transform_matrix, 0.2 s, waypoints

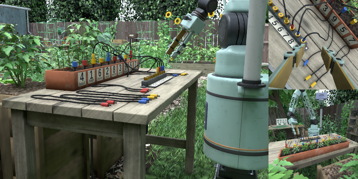R 402 -441 148, 55 15 -82, 61 -75 27, 58. Camera 20 1204 228, 35 -92 -18, -93 -36 1
matrix: 0.576 0.607 0.547 0.402 0.647 -0.748 0.148 -0.441 0.499 0.269 -0.824 0.148; gripper: 0.058

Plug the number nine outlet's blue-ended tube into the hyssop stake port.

matrix: 0.757 0.472 0.453 0.402 0.579 -0.806 -0.127 -0.449 0.305 0.358 -0.883 0.137
